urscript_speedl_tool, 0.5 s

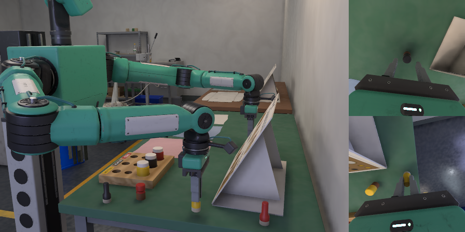R 52 391 791, 0 100 0, -28 0 -96, 15. L 316 373 1327, 0 100 0, -29 0 -96, 51. Base. Camera 1250, 0 22 98, 100 2 0

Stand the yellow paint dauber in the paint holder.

speedl(in_tool([-0.086, -0.041, -0.092, 0.00, 0.00, 0.00]), a=5) # right
rq_move(232) # right
speedl(in_tool([0.000, 0.000, 0.000, 0.00, 0.00, 0.00]), a=5) # left
rq_move(114) # left
set_base([0.000, 0.000, 0.000])
